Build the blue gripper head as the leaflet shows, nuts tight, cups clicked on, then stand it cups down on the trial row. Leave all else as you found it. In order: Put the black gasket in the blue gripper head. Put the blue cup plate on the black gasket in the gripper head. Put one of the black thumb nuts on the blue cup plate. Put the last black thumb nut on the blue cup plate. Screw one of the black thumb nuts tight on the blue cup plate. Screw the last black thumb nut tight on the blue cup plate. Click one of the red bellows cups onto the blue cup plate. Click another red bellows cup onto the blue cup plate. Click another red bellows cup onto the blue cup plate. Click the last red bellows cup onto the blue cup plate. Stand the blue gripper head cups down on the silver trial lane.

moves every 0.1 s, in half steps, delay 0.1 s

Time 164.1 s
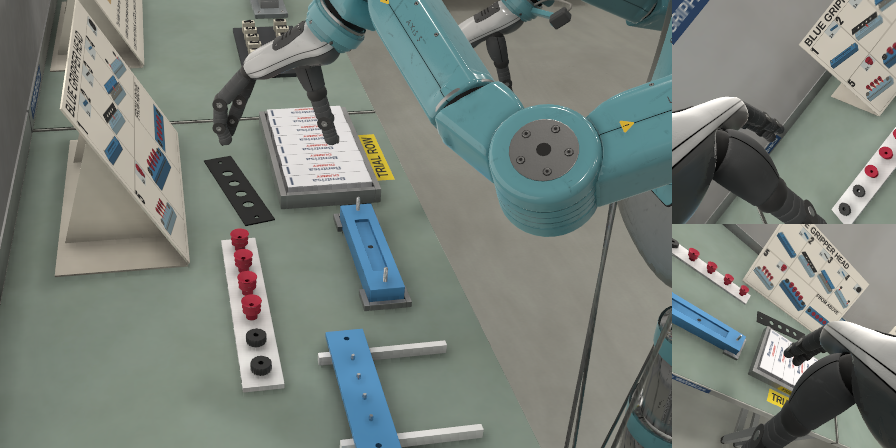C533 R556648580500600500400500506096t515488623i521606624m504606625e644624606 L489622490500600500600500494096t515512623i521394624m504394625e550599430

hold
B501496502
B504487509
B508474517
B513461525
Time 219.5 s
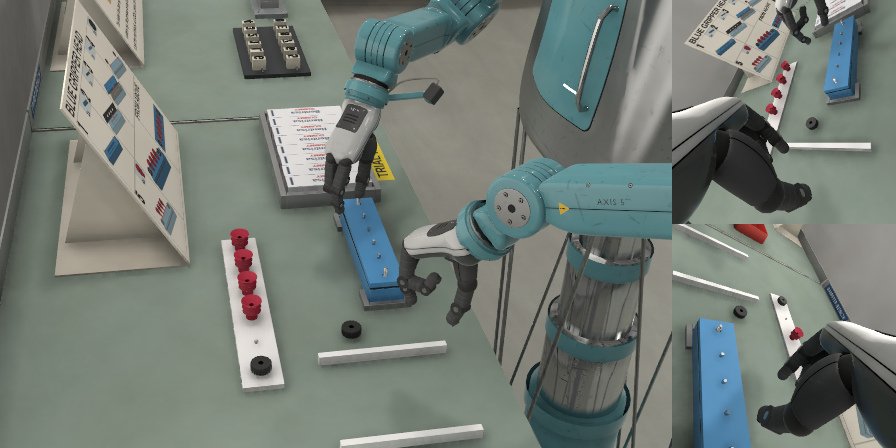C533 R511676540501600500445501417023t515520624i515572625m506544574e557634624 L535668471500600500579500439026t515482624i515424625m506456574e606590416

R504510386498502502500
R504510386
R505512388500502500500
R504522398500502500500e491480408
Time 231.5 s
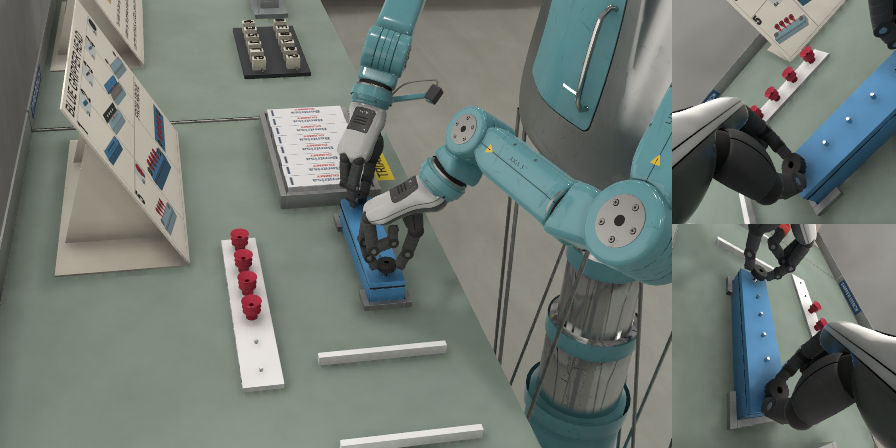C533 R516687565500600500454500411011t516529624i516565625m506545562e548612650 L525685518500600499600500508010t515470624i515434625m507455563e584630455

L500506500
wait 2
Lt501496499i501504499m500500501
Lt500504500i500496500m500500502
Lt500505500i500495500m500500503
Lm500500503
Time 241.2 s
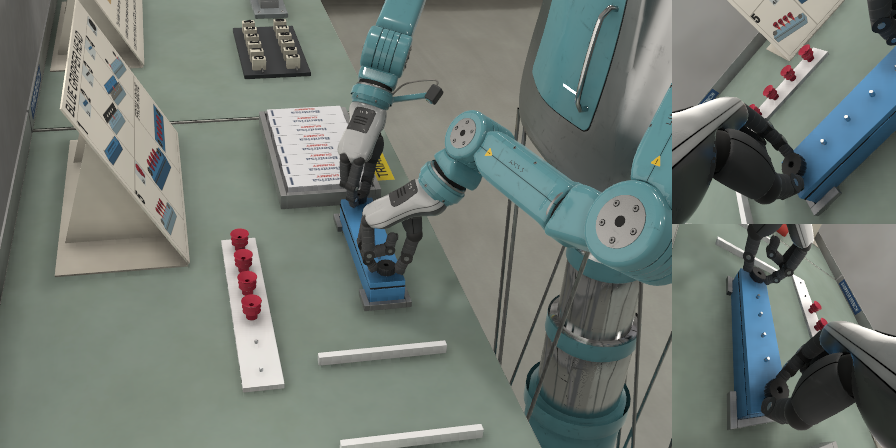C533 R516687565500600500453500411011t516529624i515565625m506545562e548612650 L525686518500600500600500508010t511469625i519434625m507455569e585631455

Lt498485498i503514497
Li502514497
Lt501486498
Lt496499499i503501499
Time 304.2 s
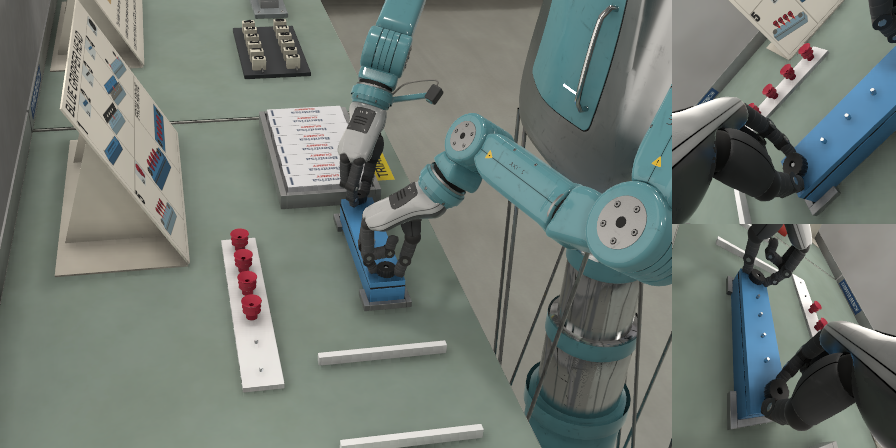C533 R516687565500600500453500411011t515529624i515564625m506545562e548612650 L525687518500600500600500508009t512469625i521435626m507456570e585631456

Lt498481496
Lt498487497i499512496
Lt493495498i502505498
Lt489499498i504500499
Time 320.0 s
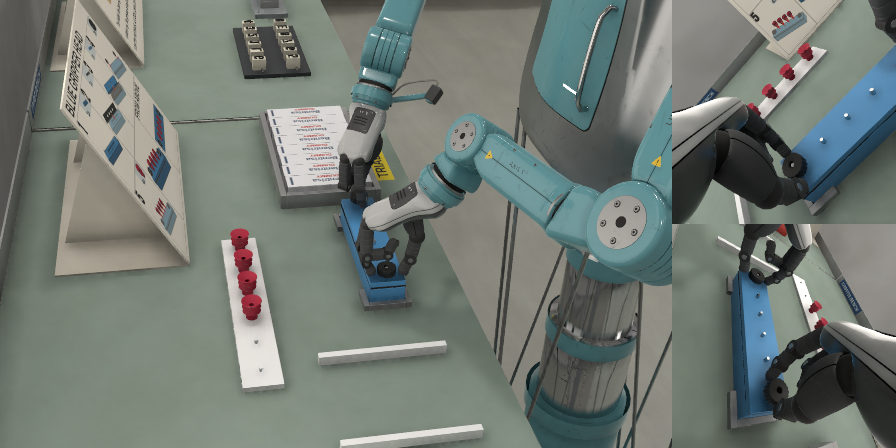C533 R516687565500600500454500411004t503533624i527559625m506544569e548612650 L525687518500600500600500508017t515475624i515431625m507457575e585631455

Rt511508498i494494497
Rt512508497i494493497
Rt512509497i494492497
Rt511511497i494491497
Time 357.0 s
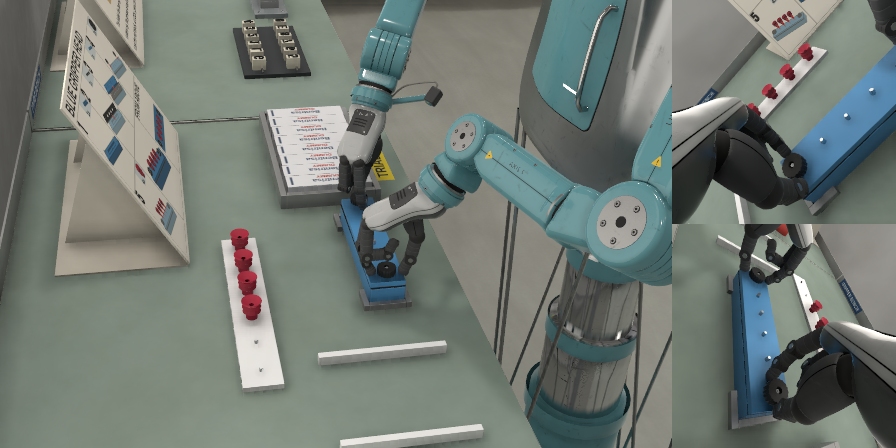C533 R516687565500600500454500411004t503532624i527559625m506544569e548612650 L525687518500600500600500508017t515475624i515431625m507457575e585631455

Rt513509497i493494497
Rt513510497i494492497
Ri495491497
Rt509512497
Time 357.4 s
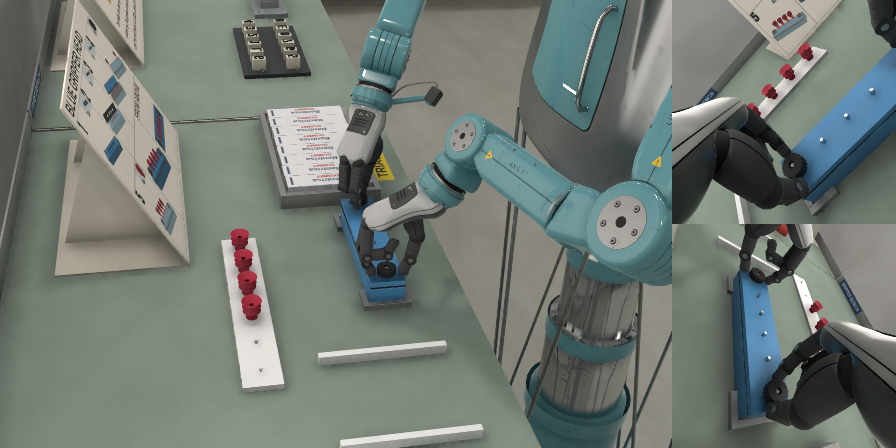C533 R516687565500600500454500411010t511528625i519563625m506544569e548612650 L525687518500600500600500508017t515475624i515431625m507457575e585631455

Rt504500499i498503500
Rt505497499i499505500
Rt503497499i500505500
Rt495499500i505503500
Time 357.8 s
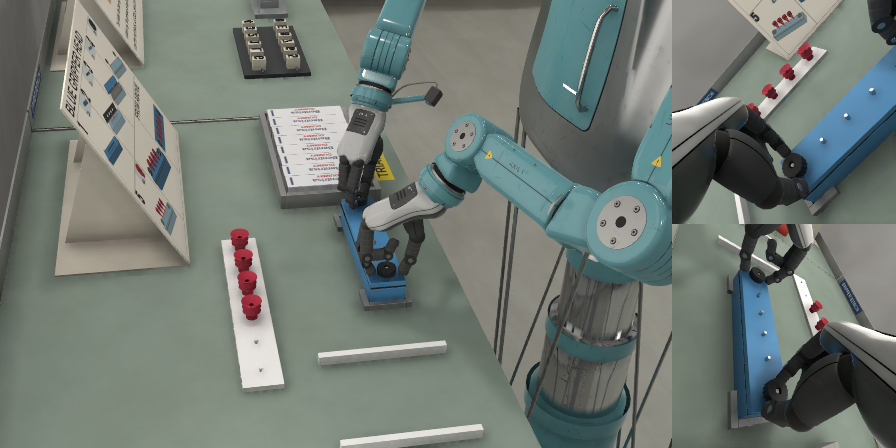C533 R516687565500600500454500411014t515526624i515566625m506544569e548612650 L525687518500600500600500508017t515475624i515431625m507457575e585631455

Rt488502500i512499500
Rt483507500i515495500
Rt488508500i512493500
Rt496509500i504492500
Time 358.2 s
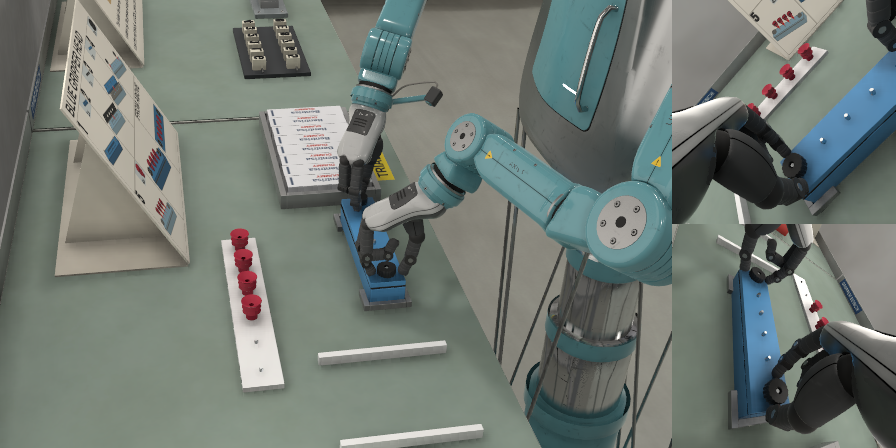C533 R516688565500600500454500411014t505527624i526566625m506544569e548612650 L525687518500600500600500508017t515475624i515431625m507457575e585631455

Rt504511500i497490499
Rt509511499i494489497
Rt510507500i495492498
Rt509506499i495494498
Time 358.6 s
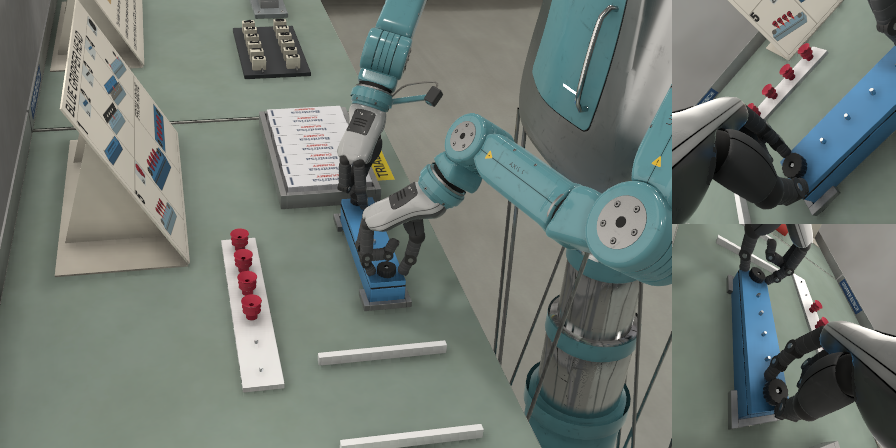C533 R516687565500600500453500412002t501534624i529558625m506544569e548612650 L525687518500600500600500508017t515475624i515431625m507457575e585631455

Rt510506499i495494498
Rt511506498i494494497
R500502500t512507498i493494497
Rt513508498i493494497
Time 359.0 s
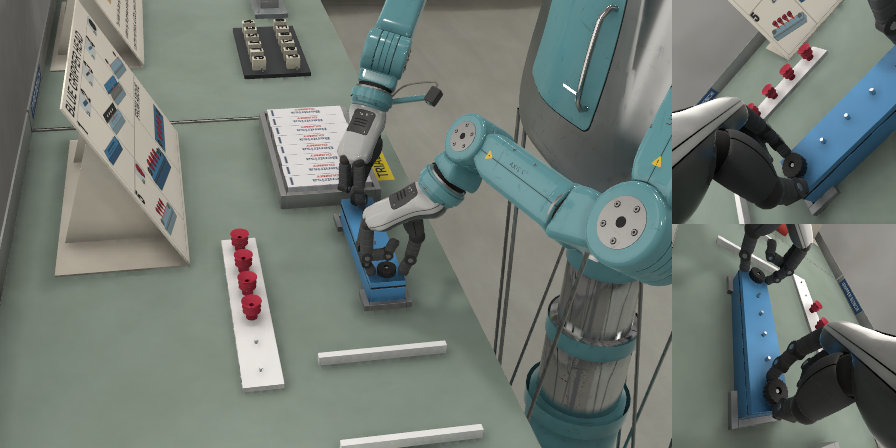C533 R516687565500600500454500411005t503532624i526560625m506544569e548612650 L525687518500600500600500508017t515475624i515431625m507457575e585631455

Rt512509497i493493497
Rt512511497i495492497
hold
Rt506501499i497501500
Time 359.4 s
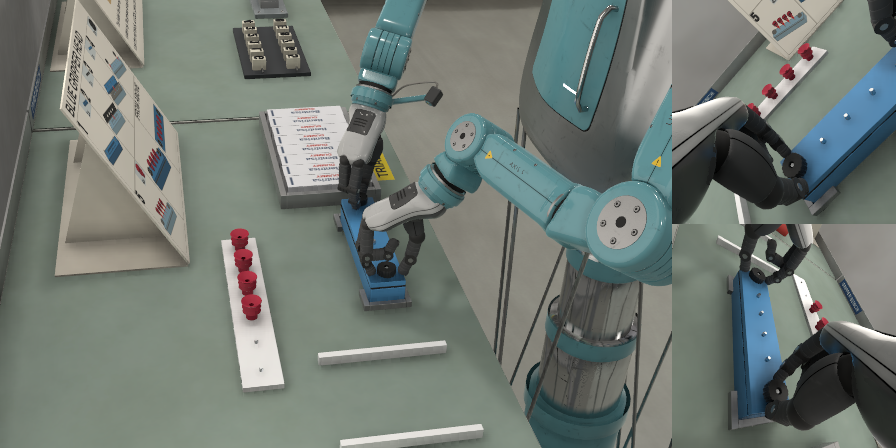C533 R516687565500600500454500411011t511528625i517564625m506544569e548612650 L525687518500600500600500508017t515475624i515431625m507457575e585631455

Rt504498499i498504500
Rt504497499i499505500
Rt499498500i503504500
Rt491501500i510501500
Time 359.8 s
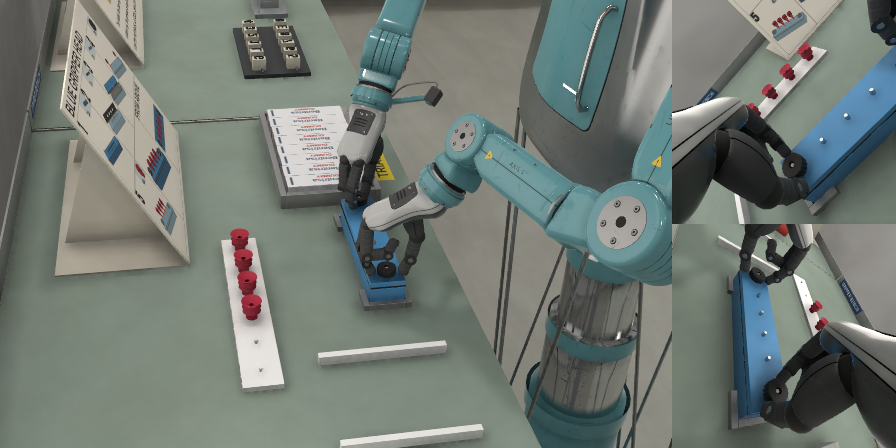C533 R516687565500600500454500411015t515525624i515567625m506544569e548612650 L525687518500600500600500508017t515475624i515431625m507457575e585631455

Rt484505500i514496500
Rt485508500i514493500
Rt492509500i507492500
Rt502510500i500491499
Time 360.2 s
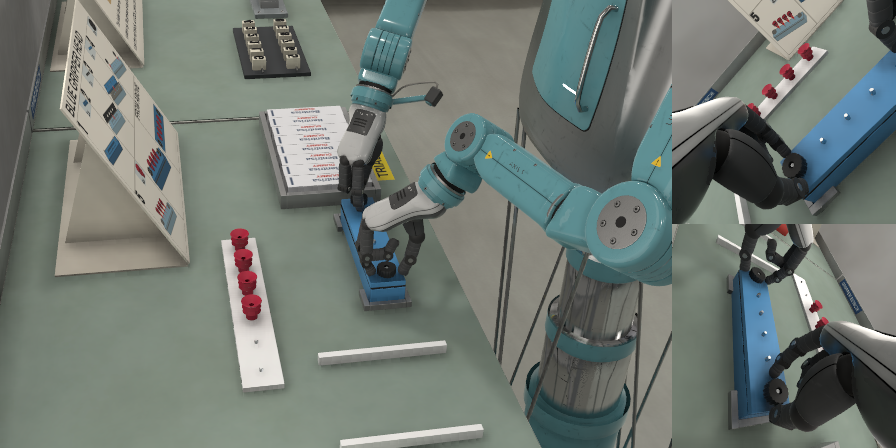C533 R516687565500600500453500411011t502528624i529564625m506544569e548612650 L525687518500600500600500508017t515475624i515431625m507457575e585631455

Rt508511499i495490498
Rt510508500i494491498
Rt509506499i495494498
Rt510506499i495494498
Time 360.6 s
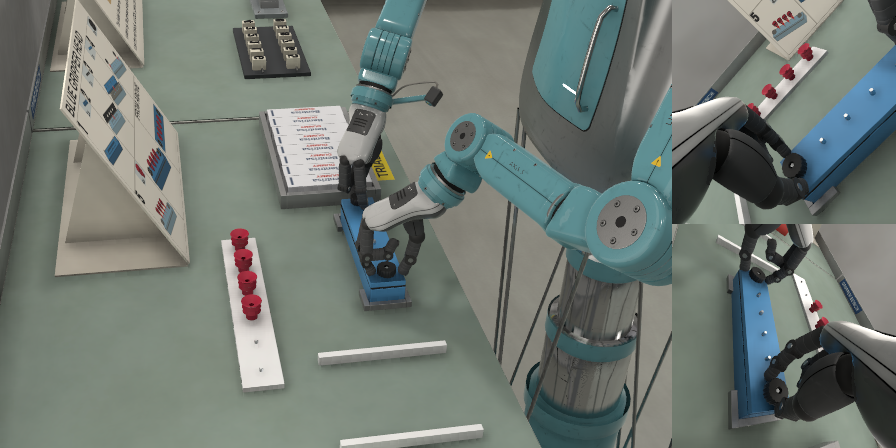C533 R516687565500600500453500412001t501535624i529558625m506544569e548612650 L525687518500600500600500508017t515475624i515431625m507457575e585631455

Rt511506498i495495497
Rt512506498i494495497
Rt513507498i493494497
Rt513508497i493493497
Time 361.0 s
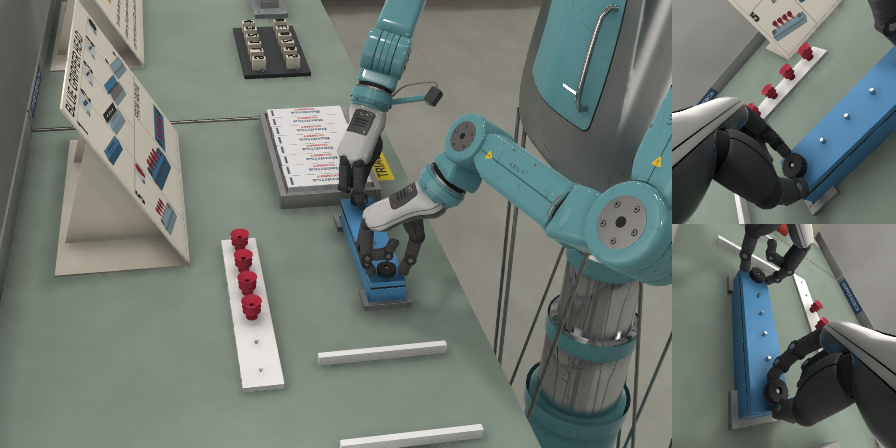C533 R516688565500600500454500411005t504532624i526560625m506544569e548612650 L525687518500600500600500508017t515475624i515431625m507457575e585631455

Rt513510497i494492497
Ri496492497
Rt508501500i496502500
Rt506499500i497504500
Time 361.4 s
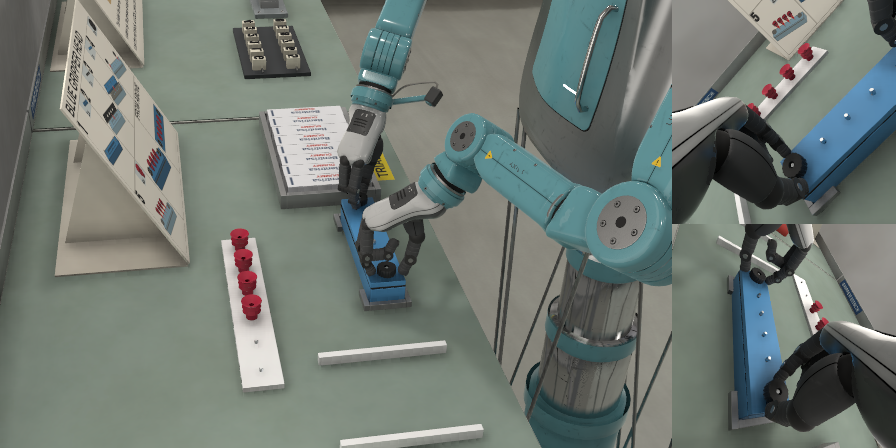C533 R516688565500600500454500411011t511528624i517563625m506544569e548612650 L525687518500600500600500508017t515475624i515431625m507457575e585631455

Rt505496500i498506500
Rt501497500i500504500
Rt494499499i507502500
Rt487504500i513498501
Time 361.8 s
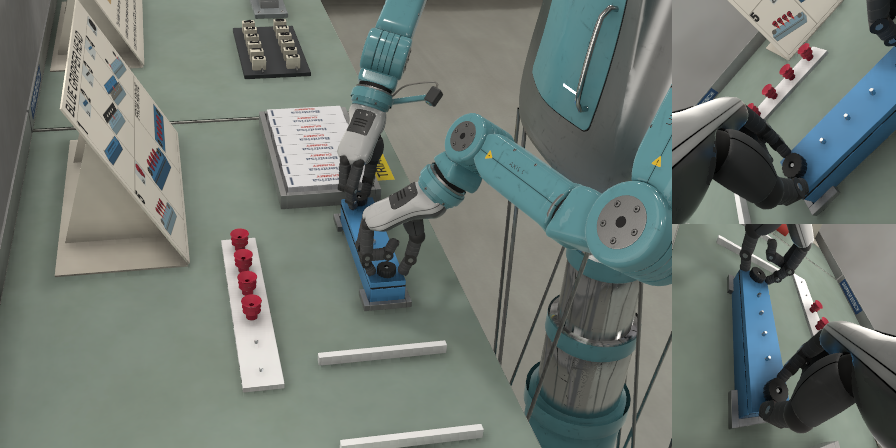C533 R516688565500600500454500411016t516525624i515568624m506544569e548612650 L525687518500600500600500508017t515475624i515431625m507457575e585631455

Rt484507500i515494500
Rt489509500i510492500
Rt498510500i503491499
Rt506511499i496490498
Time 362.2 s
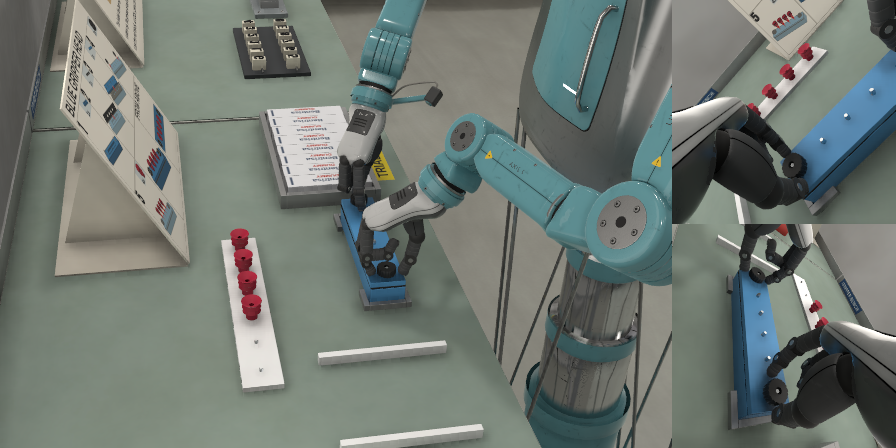C533 R516687565500600500453500411009t500530624i530563625m506544569e548612650 L525687518500600500600500508017t515475624i515431625m507457575e585631455

Rt509511498i494489497
Rt510507499i495493498
Ri495494498
Rt510506500i494494498
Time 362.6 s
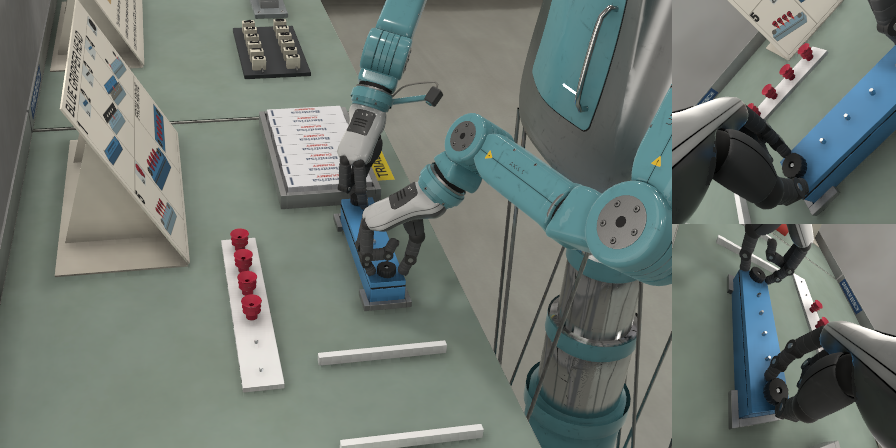C533 R516688565500600500453500411001t501534624i529558624m506544569e548612650 L525687518500600500600500508017t515475624i515431625m507457575e585631455

Rt511507499i494495498
Rt512507498i494494497
Rt513507498i494494497
Rt514508498i494493497
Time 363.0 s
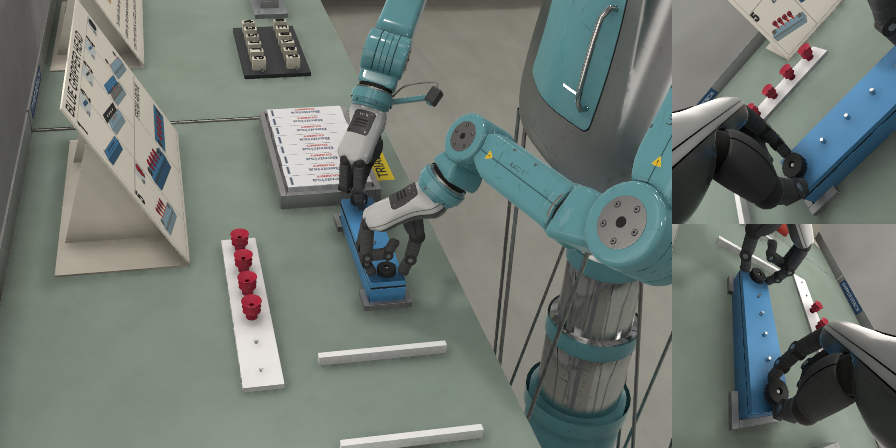C533 R516687565500600500454500411005t503532624i525561625m506544569e548612650 L525687518500600500600500508017t515475624i515431625m507457575e585631455

Ri494493497
Rt513510497
Rt507499500i497503500
Rt506496500i499505500
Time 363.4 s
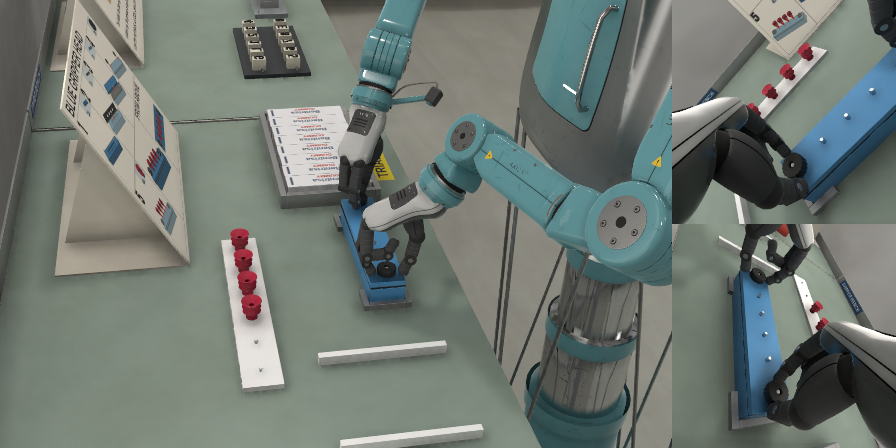C533 R516688565500600500454500411010t508529624i518563625m506544569e548612650 L525687518500600500600500508017t515475624i515431625m507457575e585631455

Rt503496500i500506500
Rt497498500i504503500
Rt490502499i510499500
Rt486506500i513495501
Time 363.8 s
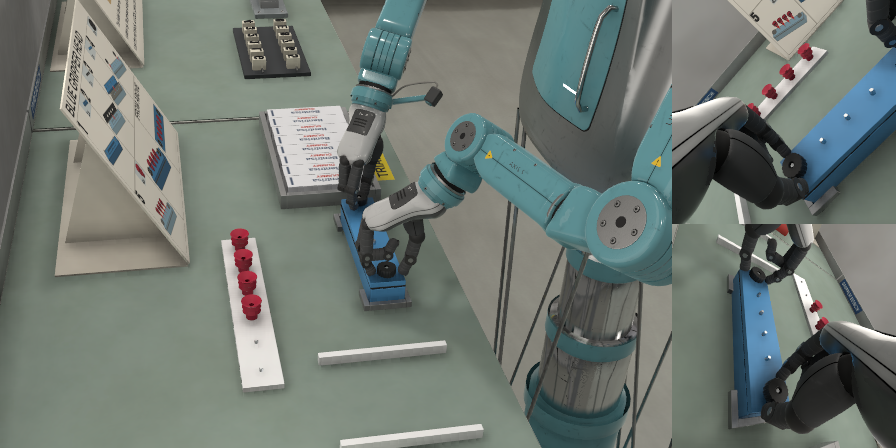C533 R516688565500600500454500411016t513525624i518568624m506544569e548612650 L525687518500600500600500508017t515475624i515431625m507457575e585631455

Rt488508500i511493500
Rt496508500i505493500
Rt504510499i498491498
Rt509511499i494489498
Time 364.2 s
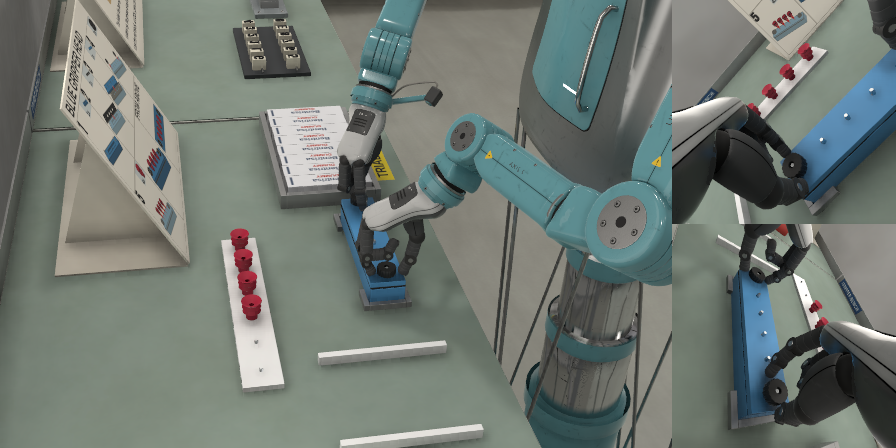C533 R516687565500600500453500411006t499531624i531562625m506544569e548612650 L525687518500600500600500508017t515475624i515431625m507457575e585631455

Rt510507500i494492498
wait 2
Rt509507499i496494497
Rt510507499
Ri496494497
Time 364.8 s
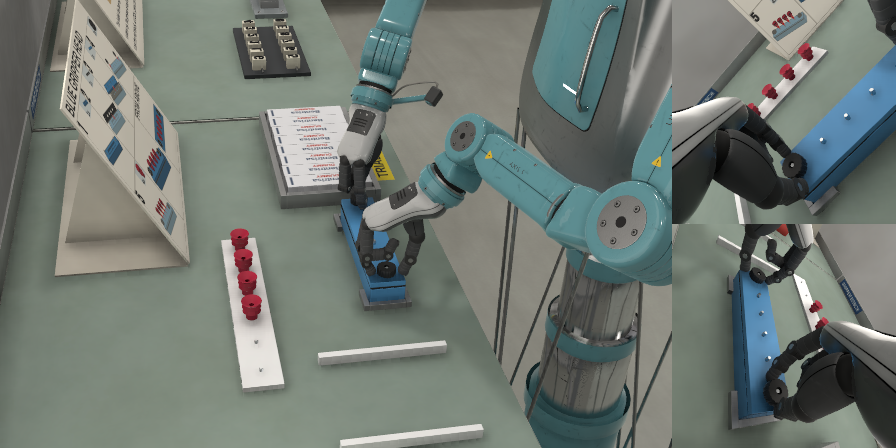C533 R516687565500600500454500411003t502534624i527559625m506544569e548612650 L525687518500600500600500508017t515475624i515431625m507457575e585631455

Rt511506499i496494498
Ri496494498
Rt511507499
Rt504498500i499502500
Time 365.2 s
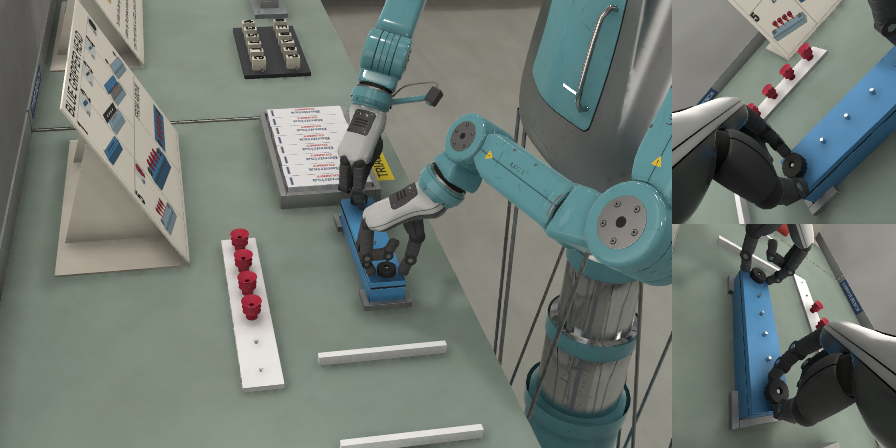C533 R516688565500600500454500411004t502533624i525560625m506544569e548612650 L525687518500600500600500508017t515475624i515431625m507457575e585631455

Rt503496500i501505500
Rt502495500i502506500
R500498500t500497500i503504500
R500498500t497500500i504500500
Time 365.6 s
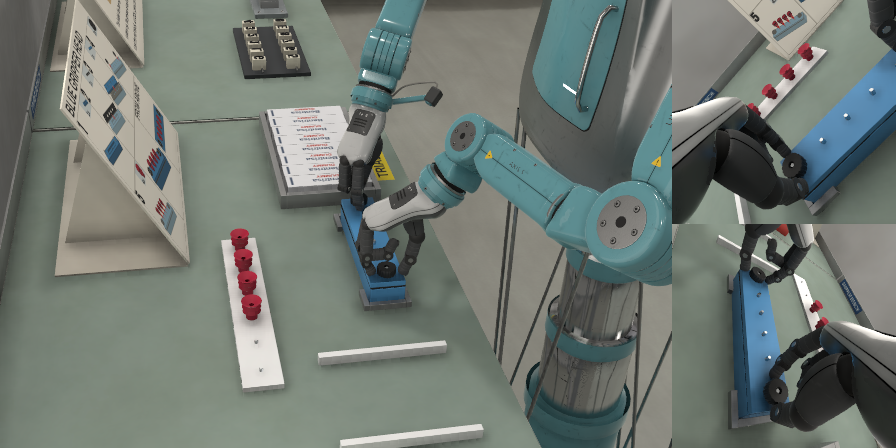C533 R516688565500600500454500411011t504528624i526565625m506544569e548612650 L525687518500600500600500508017t515475624i515431625m507457575e585631455

Rt495503500i505497500
Rt495505500i505496500
Rt497505500i502495500
Rt503507500i498493499
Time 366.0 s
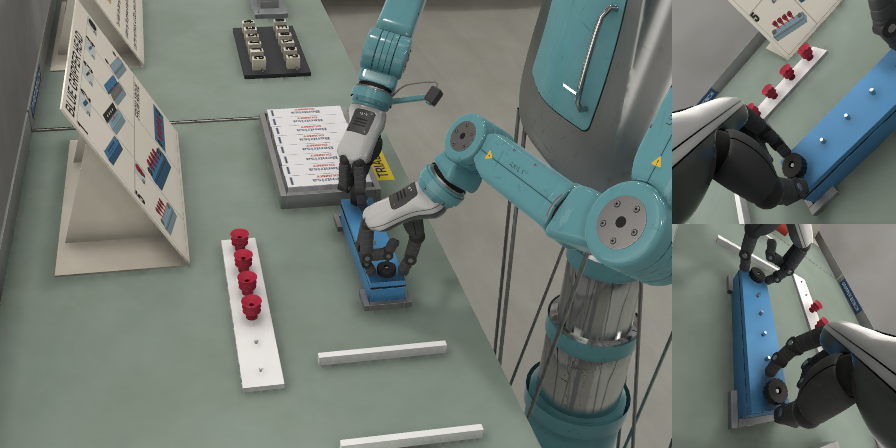C533 R516687565500600500453500411007t499531624i532563625m506544569e548612650 L525687518500600500600500508017t515475624i515431625m507457575e585631455

Rt507510500i494490498
Rt509510499i493490497
Rt509507500i495493498
hold
Ri496493498
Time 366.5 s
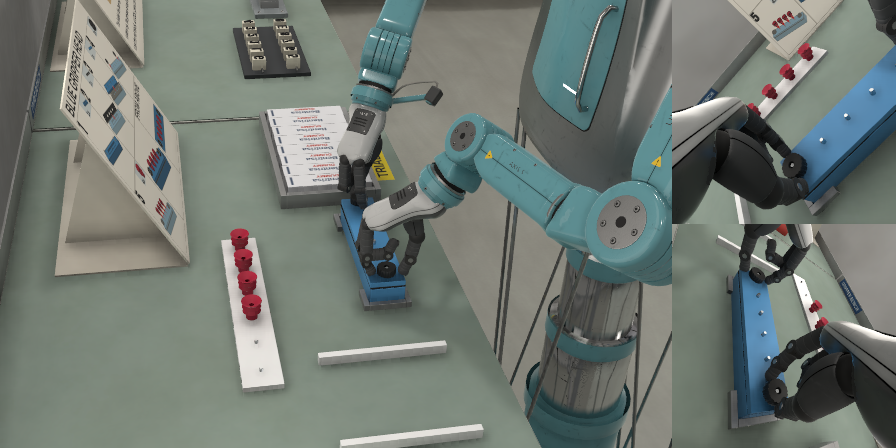C533 R516687565500600500453500412002t501534624i528559625m506544569e548612650 L525687518500600500600500508017t515475624i515431625m507457575e585631455

Rt509507499
hold
Rt509507499i496493497
hold
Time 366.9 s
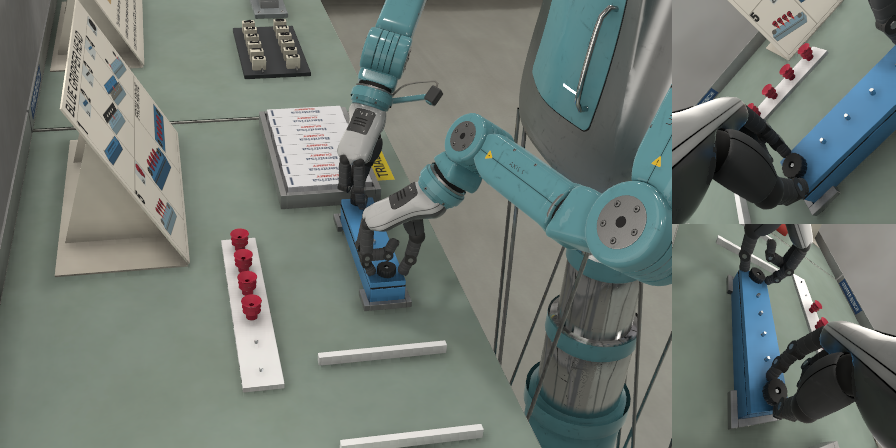C533 R516687565500600500454500411004t503533624i527560625m506544569e548612650 L525687518500600500600500508017t515475624i515431625m507457575e585631455

hold
Ri497493497
Rt505507499i498494498
Rt501501499i501500499
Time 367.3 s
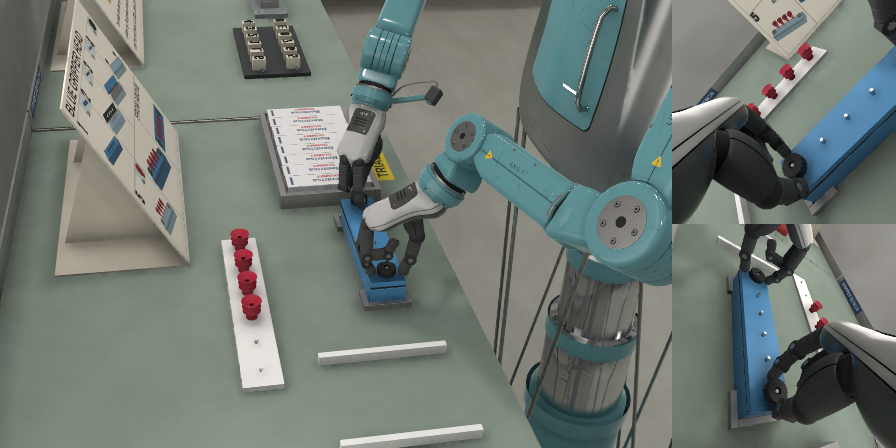C533 R516687565500600500454500411005t503532624i526561625m506544569e548612650 L525687518500600500600500508017t515475624i515431625m507457575e585631455

Rt498497500i503504500
Rt500496500i502504500
Rt504495500i497505500
Rt509494500i491505500
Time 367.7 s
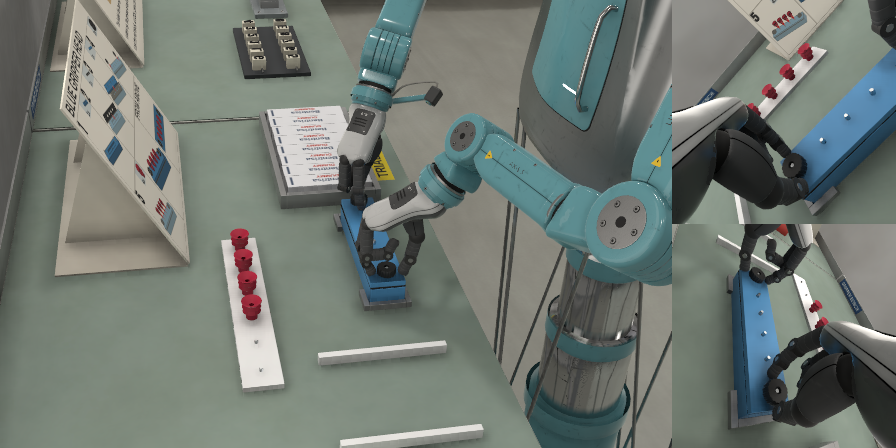C533 R516687565500600500454500411009t502530624i528564625m506544569e548612650 L525687518500600500600500508017t515475624i515431625m507457575e585631455

Rt512495500i489504500
Rt499500500i501500500
Rt501500500i498500500m500500503
Rt504499500i497501501m500500505
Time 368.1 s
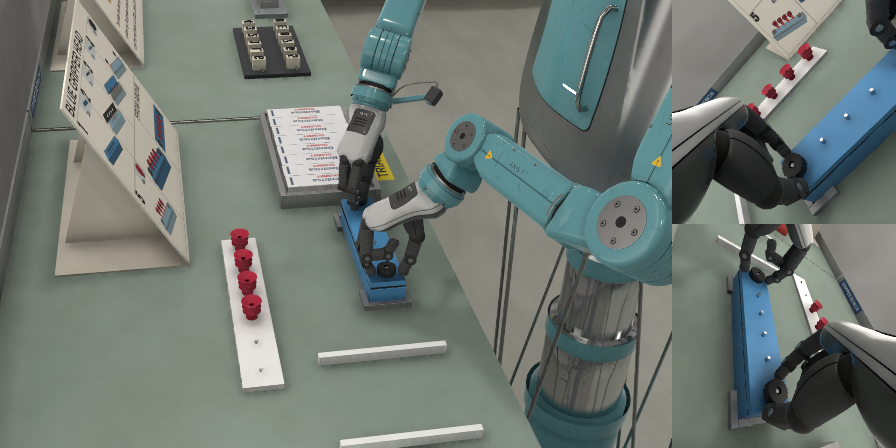C533 R516687565500600500453500411016t512525624i519569625m506544569e548612650 L525687518500600500600500508017t515475624i515431625m507457575e585631455

Ri493501500m500500505
Rt505506500
Rt501505500i498496500
Rt500505500
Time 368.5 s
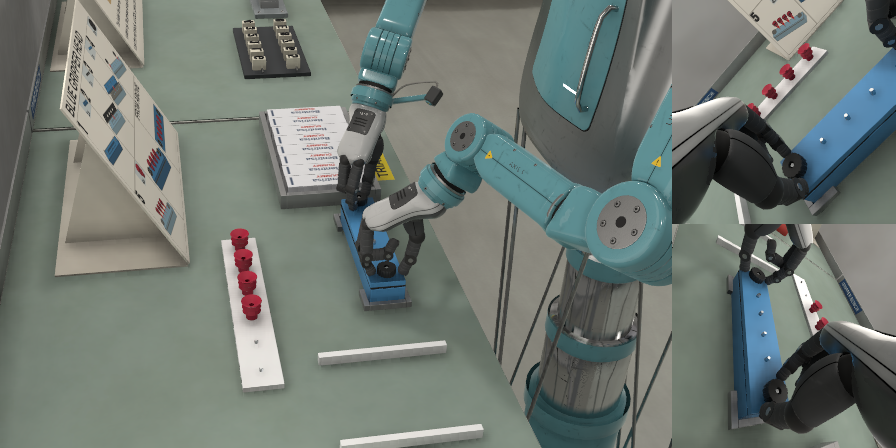C533 R516687565500600500453500411016t515525624i516569625m506543574e548612650 L525687518500600500600500508017t515475624i515431625m507457575e585631455

Rt500499500i500496500
Ri500495500
Rt500502500i500499500
Rt500508499i500495499m500500499
Rt501513497i502491497m500500497
Rt501515496i502487496
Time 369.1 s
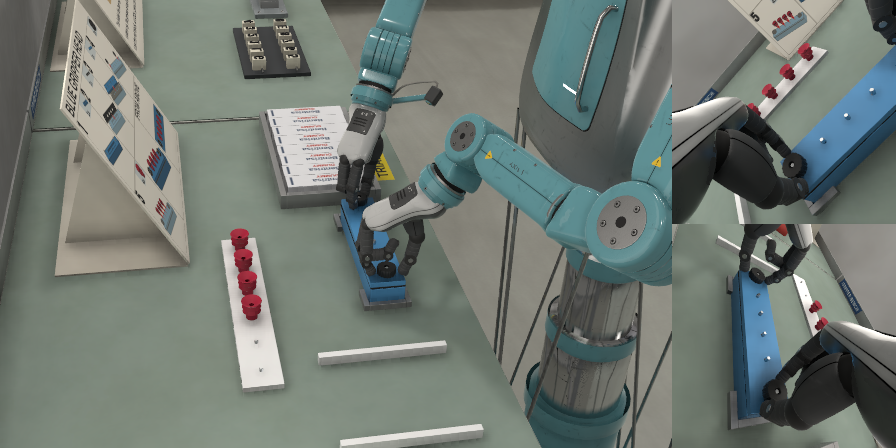C533 R516687565500600500453500411012t515528625i515565626m506543574e548612650 L525687518500600500600500508017t515475624i515431625m507457575e585631455

Rm500500497
Rt501515496i502487496m500500497
Rm500500497
Rm500500497
hold
Rm500500497
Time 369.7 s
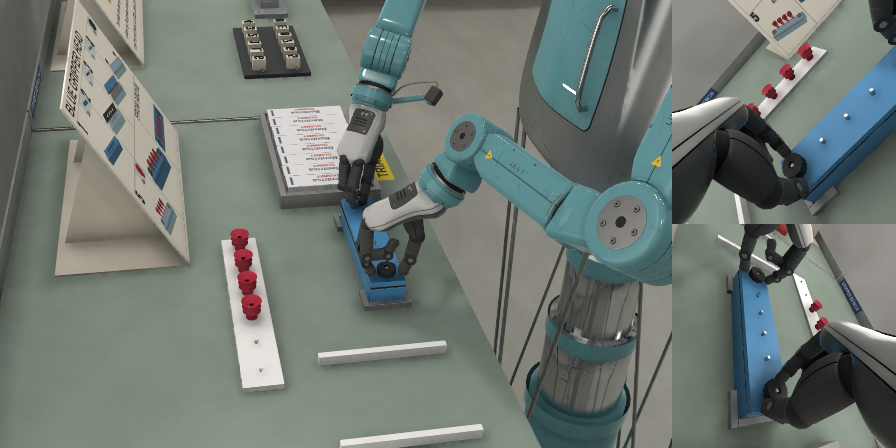C533 R516687565500600500453500412010t515529625i516564625m507544568e548612650 L525687518500600500600500508017t515475624i515431625m507457575e585631455

hold
hold
Rm500500497
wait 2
Rm500501499
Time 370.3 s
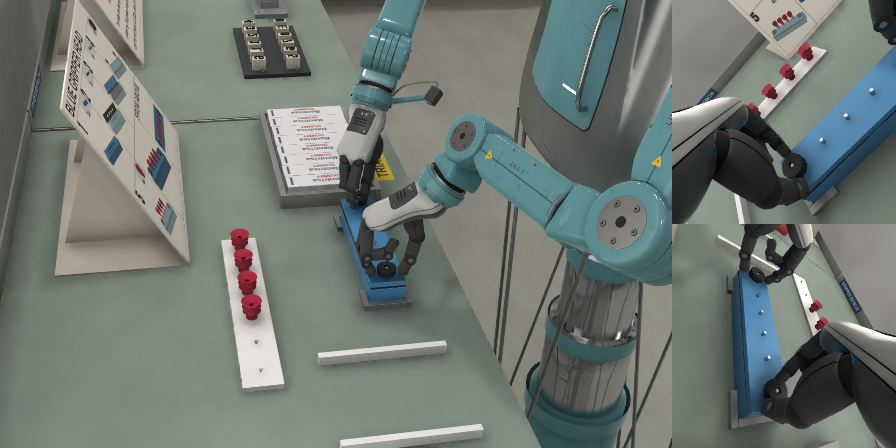C533 R516687565500600500453500412010t515529625i516564625m507544563e548612650 L525687518500600500600500508017t515475624i515431625m507457575e585631455

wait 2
Rt501508498i501492498m500499501
Rt500497500i500503500m500499502
Rt498495500i501505500m500499503
Rt493497500i506503500m500500503
Rt488502500i512499500m500500503
Rt485506500i514494500
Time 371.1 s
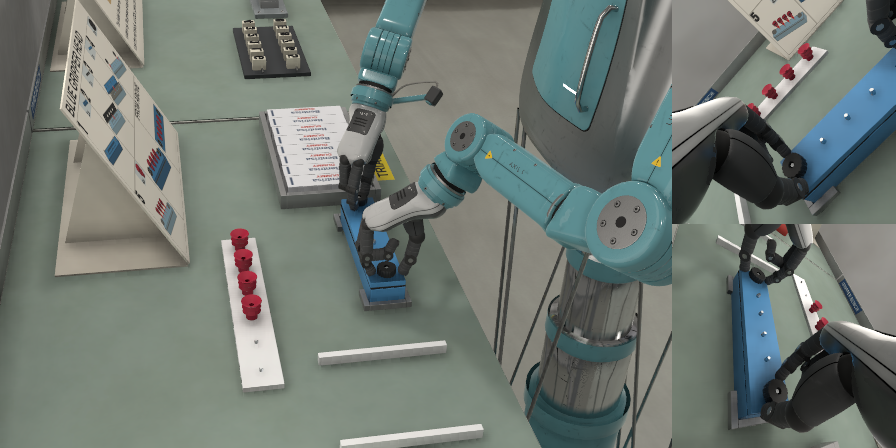C533 R516687565500600500453500411016t511525625i519568625m507544566e548612650 L525687518500600500600500508017t515475624i515431625m507457575e585631455

Rt489508500i510492500m500500502
Rt498510500i503491499
Rt507513499i496488497
Rt511514498i492486496m500500501
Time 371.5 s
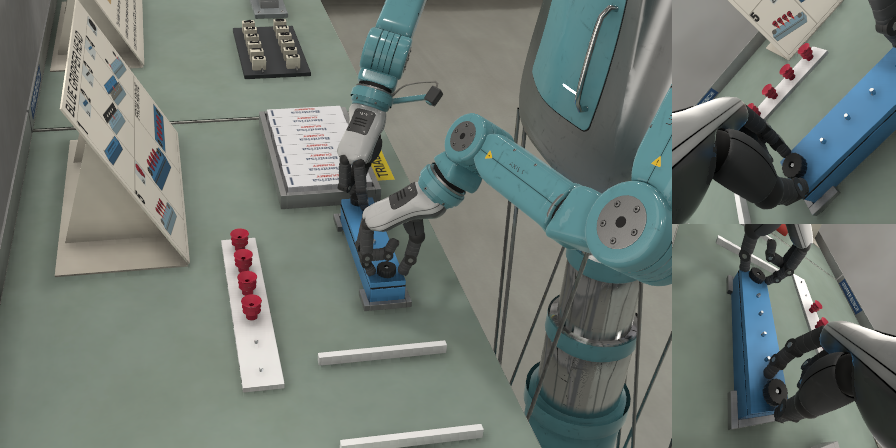C533 R516687565500600500453500411003t500533625i531559625m507544568e548612650 L525687518500600500600500508017t515475624i515431625m507457575e585631455

Rt513509499i494490497
Ri494491497m500500501
Rt513508499i494491496
Rt513510498i493491496
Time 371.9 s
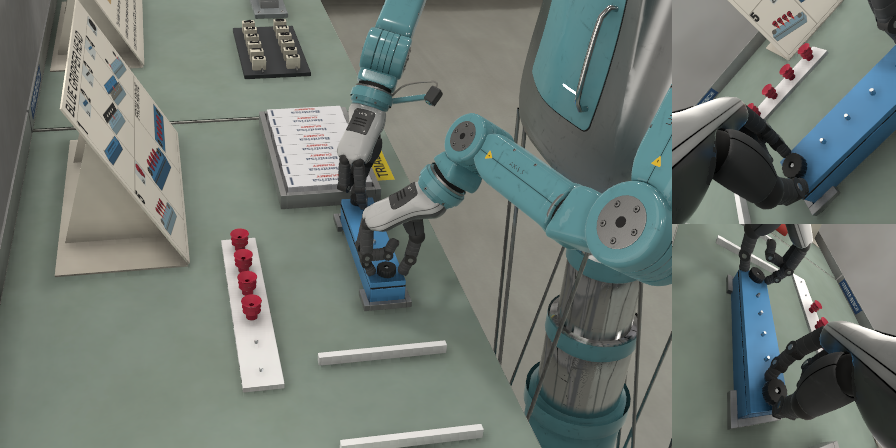C533 R516687565500600500454500411003t503533625i528559625m507544569e548612650 L525687518500600500600500508017t515475624i515431625m507457575e585631455

Rt513511496i493490495
Rt513512496i493489495
Rt513513495i494488495m500500501
Rt512515496i495487496
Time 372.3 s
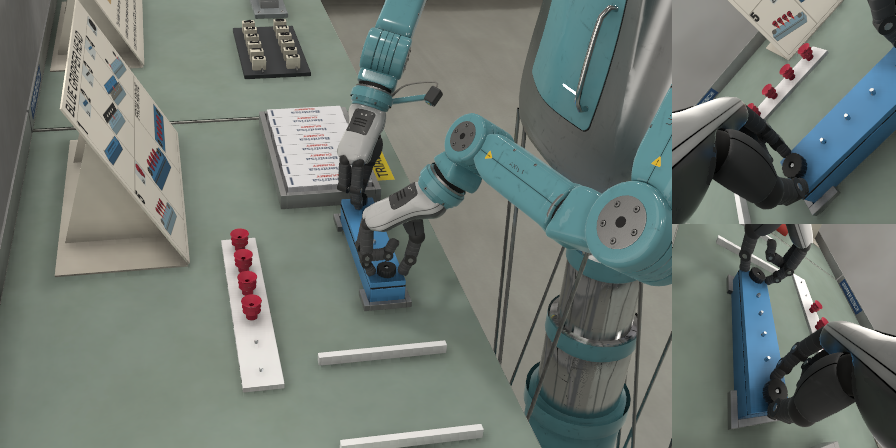C533 R516687565500600500454500411009t508530625i521562625m507544569e548612650 L525687518500600500600500508017t515475624i515431625m507457575e585631455

Rt511516496i497487496
Rt508500500i496502500
Rt508497500i497505500
Rt508496500i498506500
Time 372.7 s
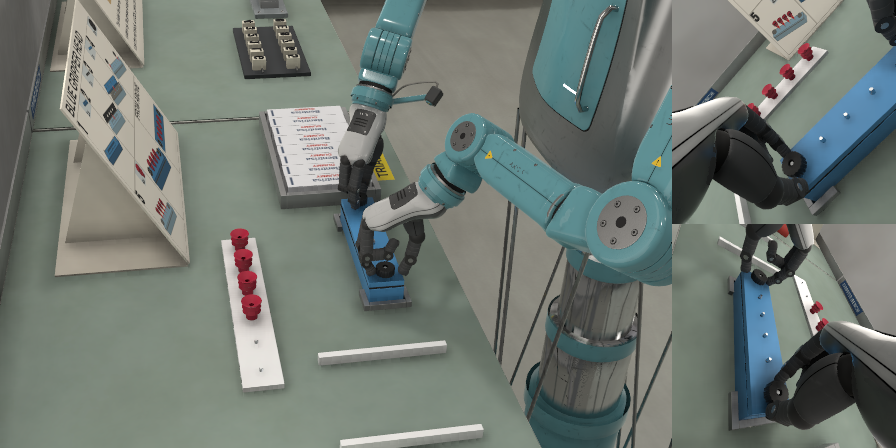C533 R516687565500600500454500411012t510527625i516565625m507544570e548612650 L525687518500600500600500508017t515475624i515431625m507457575e585631455

Rt500497500i503504500
Rt490500500i510500500
Rt485505500i515495500
Rt485508500i514492500
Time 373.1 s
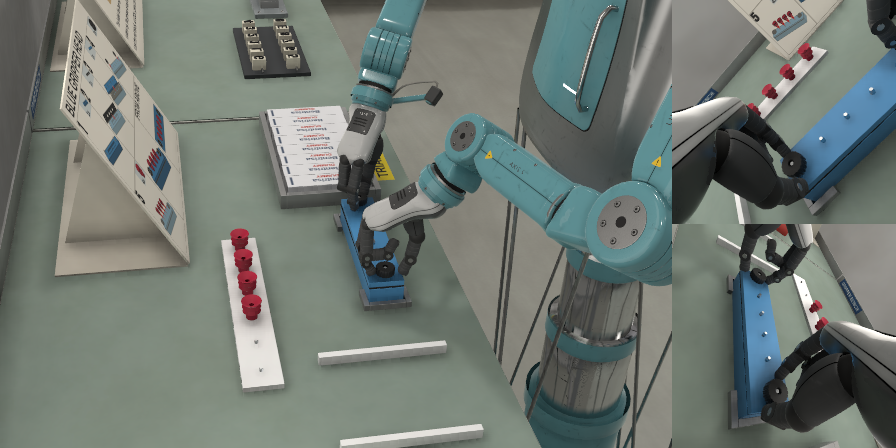C533 R516687565500600500454500411016t510525625i521568626m507544570e548612650 L525687518500600500600500508017t515475624i515431625m507457575e585631455

Rt493510499i507492499
Rt503512499i498489498
Rt511514498i493486496
Rt513509500i493489497
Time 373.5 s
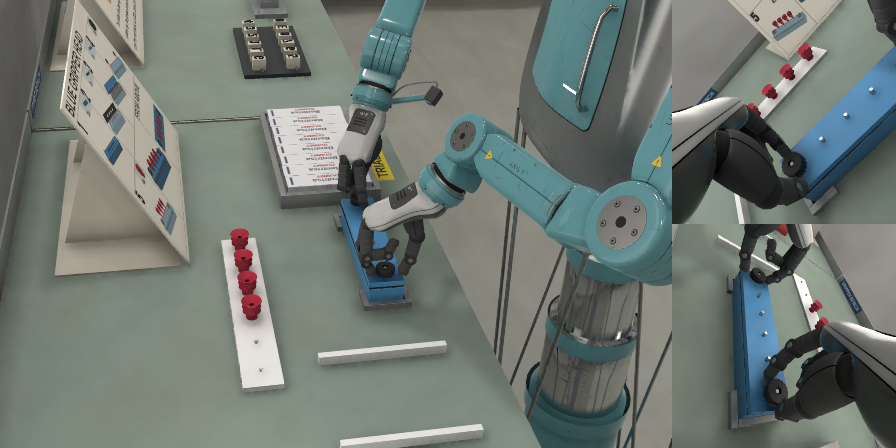C533 R516687565500600500453500412001t500535625i530558625m507544570e548612650 L525687518500600500600500508017t515475624i515431625m507457575e585631455

hold
Rt512508500
Rt512509498i495491496
Rt513510498i495491496
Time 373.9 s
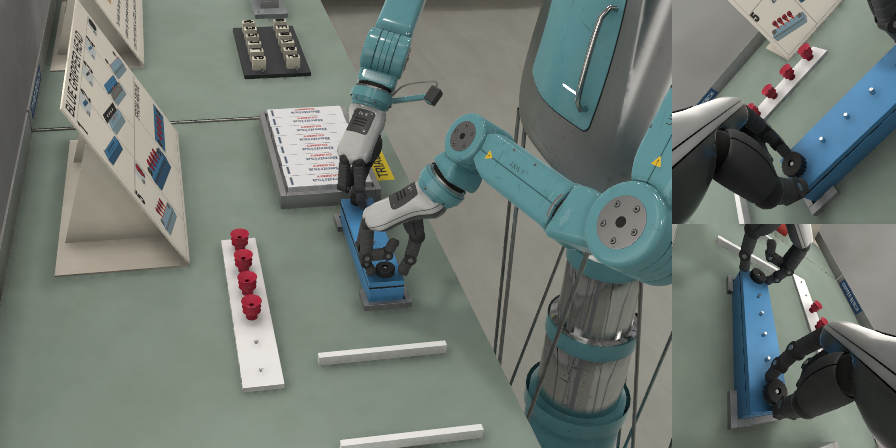C533 R516687565500600500454500411003t502533625i528558625m507544570e548612650 L525687518500600500600500508017t515475624i515431625m507457575e585631455

Ri494491496
Rt513511498
Rt513511497i494490496
hold
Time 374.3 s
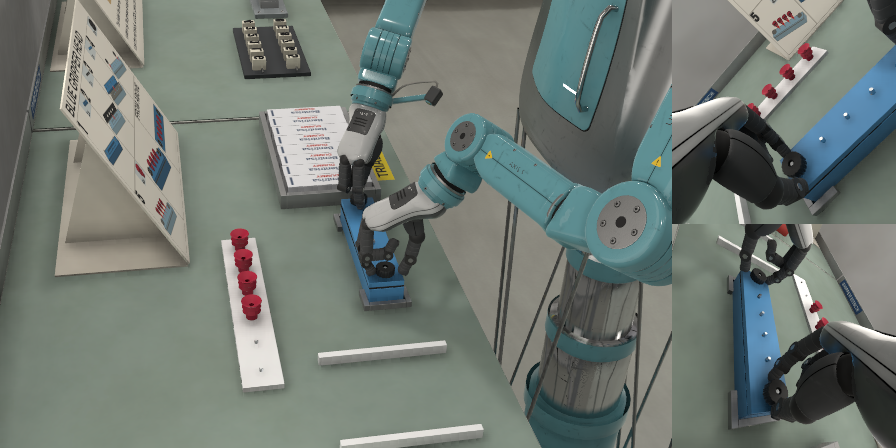C533 R516687565500600500454500411006t504531625i524560625m507544570e548612650 L525687518500600500600500508017t515475624i515431625m507457575e585631455

Rt505499500i498502500
Rt503497500i500504500
Rt502496500i502506500
Rt501497500i503504500
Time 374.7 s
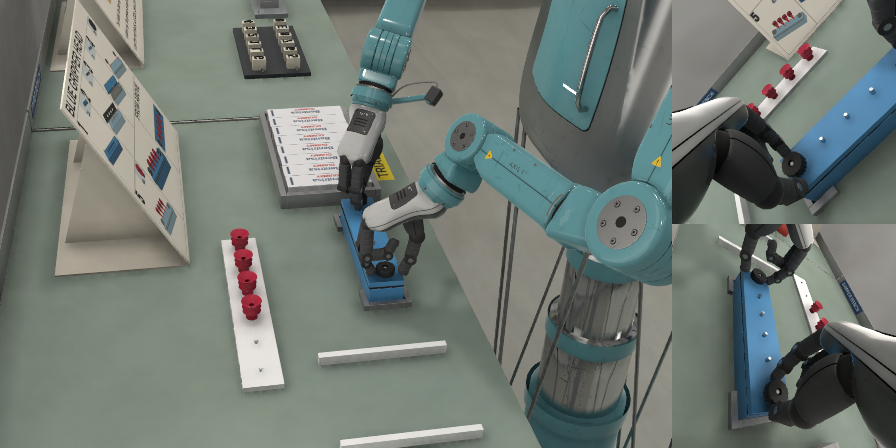C533 R516687565500600500454500411011t506528625i522564626m507544570e548612650 L525687518500600500600500508017t515475624i515431625m507457575e585631455

Rt497500500i505501500
Rt493504500i507497500
Rt492506500i508494500
Rt495507500i505494499
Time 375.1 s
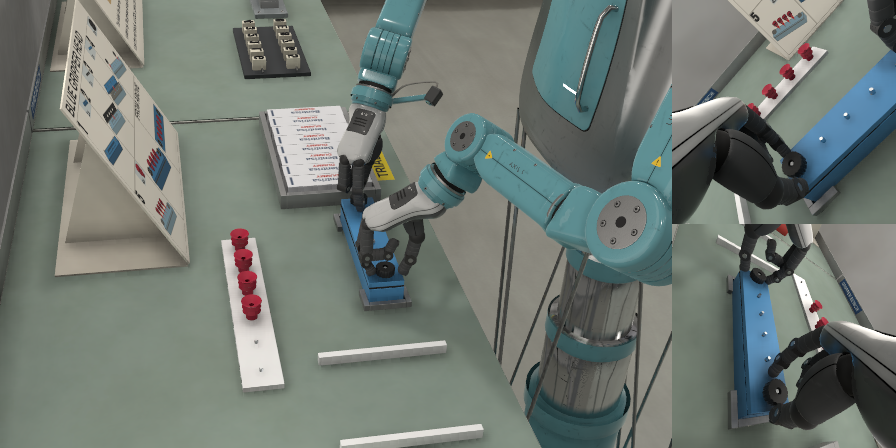C533 R516687565500600500453500411011t502528625i529565626m507544570e548612650 L525687518500600500600500508017t515475624i515431625m507457575e585631455

Rt502509500i499492499
Rt509512499i493488497
Rt512514498i492486496
Rt513509500i494490497
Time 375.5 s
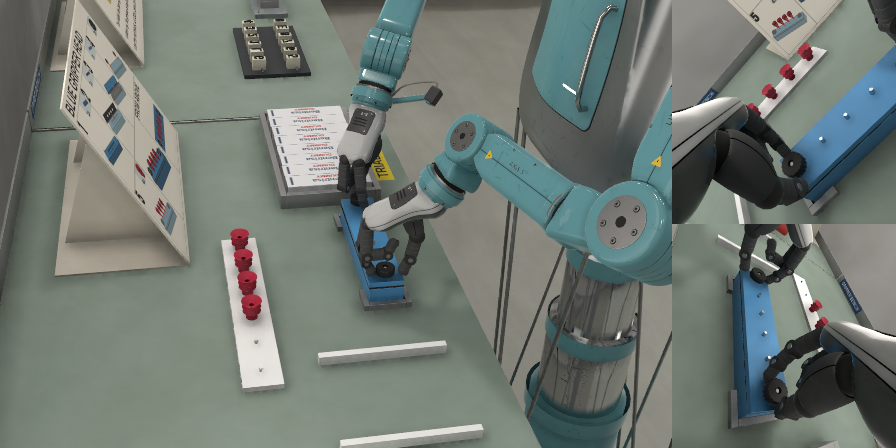C533 R516687565500600500453500412001t501535625i530558625m507544570e548612650 L525687518500600500600500508017t515475624i515431625m507457575e585631455

Ri494491497
Rt512508499
Rt512510499
Ri495491496
Rt512510498
hold
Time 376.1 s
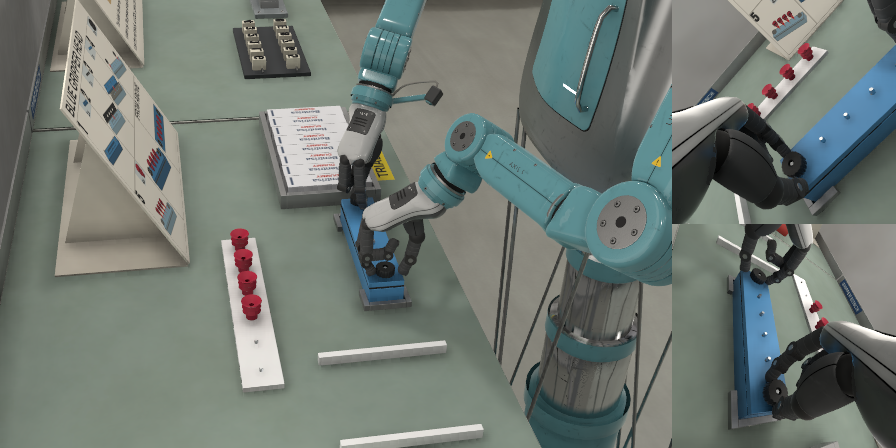C533 R516687565500600500454500411003t503533625i527559626m507544570e548612650 L525687518500600500600500508017t515475624i515431625m507457575e585631455

Rt512510498
Ri496490496
Rt501499500i500502500
Rt499497500i503505500
hold
